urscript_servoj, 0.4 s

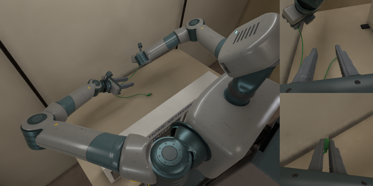R joints 83 31 -109 97 -143 91 121, 735 -289 157, 54 -51 -67, -69 -72 0, 12. L joints 82 34 -108 98 -35 22 -76, 595 -48 211, 0 -88 -48, -100 1 -2, 46. Torso joints 825. Base. Camera 24 392 997, 46 -43 -78, -68 -73 0
servoj([1.4430, 0.5426, -1.9067, 1.6901, -2.4995, 1.5821, 2.1136]) # right
rq_move(231) # right
servoj([1.4396, 0.5921, -1.8878, 1.7121, -0.6091, 0.3837, -1.3277]) # left
rq_move(164) # left
set_torso([0.825])
set_base([0.000, 0.000, 0.0000])

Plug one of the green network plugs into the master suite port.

servoj([1.4951, 0.6574, -1.9236, 1.7783, -2.5308, 1.4922, 2.0147]) # right
rq_move(255) # right
servoj([1.3849, 0.3526, -1.9711, 1.5357, -0.6277, 0.4056, -1.3687]) # left
set_base([0.000, 0.000, -0.0001])
